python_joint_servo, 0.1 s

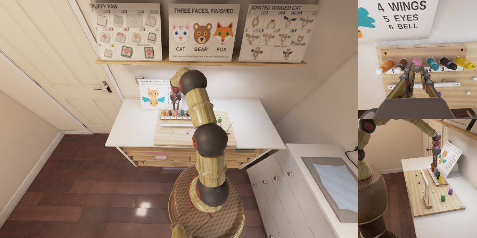R joints 17 34 27 68 0 51 15, 693 -197 1008, -1 0 -100, -52 -86 0, 15. Torso joints 328. Base. Camera 45 151 1812, 52 -30 -80, -50 -87 0
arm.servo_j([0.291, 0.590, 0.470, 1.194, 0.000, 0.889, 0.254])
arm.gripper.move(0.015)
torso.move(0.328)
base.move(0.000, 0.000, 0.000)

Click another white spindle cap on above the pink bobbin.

arm.servo_j([0.291, 0.593, 0.466, 1.190, 0.000, 0.896, 0.247])
arm.gripper.move(0.028)
